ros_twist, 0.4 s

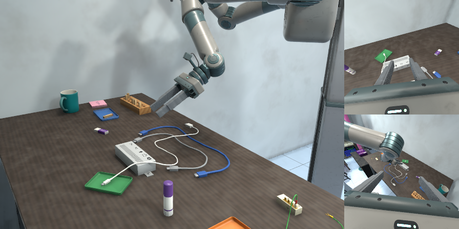R 560 -37 1317, -5 85 -53, 100 3 -5, 128. L 517 476 965, 65 53 -55, 63 -78 0, 55. Camera 129 1504 1369, 29 -89 -36, -95 -31 0

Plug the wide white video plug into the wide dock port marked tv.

right_twist: {linear: {x: 0.000, y: 0.000, z: 0.000}, angular: {x: 0.00, y: 0.00, z: 0.00}}
right_gripper: {position: 0.128}
left_twist: {linear: {x: -0.041, y: -0.140, z: -0.043}, angular: {x: 0.00, y: 0.10, z: -0.69}}
left_gripper: {position: 0.059}
